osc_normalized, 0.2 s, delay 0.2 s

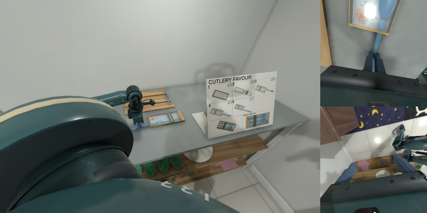R 286 -481 166, 8 15 -98, -87 49 1, 107. L 283 417 20, -1 1 -100, -51 -86 0, 8. Base. Head 45 40. Camera 89 60 485, 54 54 -64, 71 -71 0

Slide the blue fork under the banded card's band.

[0.000, 0.000, 0.000, 0.000, 0.000, 0.000, -0.95, -0.007, 0.018, -0.001, 0.000, 0.000, 0.000, 1.00, 0.000, 0.000, 0.000, 0.000, 0.000]
